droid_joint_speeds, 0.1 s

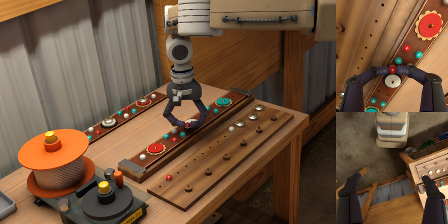R joints 136 -11 -99 91 -70 44 107, 285 16 303, 0 0 -100, 0 100 0, 126, tips 0 -74 146, 0 74 147. L joints 97 59 -118 78 -69 8 -14, 387 500 53, -1 0 -100, 57 82 0, 11, tips 0 15 129, 0 -12 130. Torso joints 576. Base. Camera -618 887 717, 83 -28 -49, -37 -92 -11

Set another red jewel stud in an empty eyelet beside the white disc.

[0.00, 0.00, 0.00, 0.00, 0.00, 0.00, 0.00, 0.00, 0.000, 0.000, 0.000, 0.000, 0.000, 0.000, -0.13, -0.77, 0.04, -0.67, -0.02, 0.25, -0.10, 1.00, 0.000, 0.000, 0.000, 0.000, 0.000, 0.000, 0.000, 0.000, 0.000, 0.00]
